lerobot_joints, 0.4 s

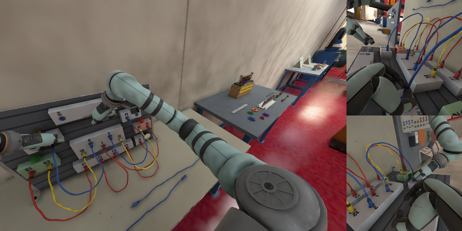R joints 68 32 -25 95 95 -107 -16, 566 -80 338, 57 -14 -81, 0 98 -18, 13, tips 14 22 91, 14 57 92, 6 37 62. L joints 61 41 -32 87 95 -75 -38, 608 109 271, 57 -3 -82, 0 100 -3, 1, tips 18 -28 90, 16 -46 89, 6 -37 56. Torso joints 291. Base. Head -38 31. Camera 104 -55 637, 64 -52 -57, -61 -79 5
{"right_j1.pos": 67.8, "right_j2.pos": 32.5, "right_j3.pos": -25.0, "right_j4.pos": 95.0, "right_j5.pos": 95.2, "right_j6.pos": -107.1, "right_j7.pos": -15.9, "right_grip.pos": 16, "right_thumb_x.pos": 14.3, "right_thumb_y.pos": 21.7, "right_thumb_z.pos": 90.7, "right_index_x.pos": 14.1, "right_index_y.pos": 57.4, "right_index_z.pos": 91.9, "right_middle_x.pos": 5.6, "right_middle_y.pos": 36.5, "right_middle_z.pos": 62.2, "left_j1.pos": 60.8, "left_j2.pos": 40.6, "left_j3.pos": -31.6, "left_j4.pos": 87.0, "left_j5.pos": 95.1, "left_j6.pos": -75.5, "left_j7.pos": -37.9, "left_grip.pos": 2, "left_thumb_x.pos": 17.5, "left_thumb_y.pos": -27.8, "left_thumb_z.pos": 89.9, "left_index_x.pos": 16.3, "left_index_y.pos": -46.5, "left_index_z.pos": 89.3, "left_middle_x.pos": 5.6, "left_middle_y.pos": -36.9, "left_middle_z.pos": 56.3, "t1.pos": 290.5, "forward.pos": 0.0, "left.pos": 0.0, "turn_left.pos": 0.0, "pan.pos": -37.6, "tilt.pos": 31.0}

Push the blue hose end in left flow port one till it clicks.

{"right_j1.pos": 67.8, "right_j2.pos": 32.7, "right_j3.pos": -25.1, "right_j4.pos": 95.6, "right_j5.pos": 95.3, "right_j6.pos": -107.3, "right_j7.pos": -15.4, "right_grip.pos": 16, "right_thumb_x.pos": 14.3, "right_thumb_y.pos": 21.5, "right_thumb_z.pos": 90.7, "right_index_x.pos": 13.8, "right_index_y.pos": 57.5, "right_index_z.pos": 91.9, "right_middle_x.pos": 5.6, "right_middle_y.pos": 36.5, "right_middle_z.pos": 62.3, "left_j1.pos": 60.8, "left_j2.pos": 41.1, "left_j3.pos": -31.6, "left_j4.pos": 88.1, "left_j5.pos": 95.2, "left_j6.pos": -75.8, "left_j7.pos": -36.9, "left_grip.pos": 16, "left_thumb_x.pos": 13.2, "left_thumb_y.pos": -20.9, "left_thumb_z.pos": 90.9, "left_index_x.pos": 14.4, "left_index_y.pos": -56.4, "left_index_z.pos": 91.8, "left_middle_x.pos": 5.6, "left_middle_y.pos": -36.7, "left_middle_z.pos": 62.2, "t1.pos": 290.5, "forward.pos": -0.1, "left.pos": 0.0, "turn_left.pos": 0.0, "pan.pos": -37.6, "tilt.pos": 31.0}
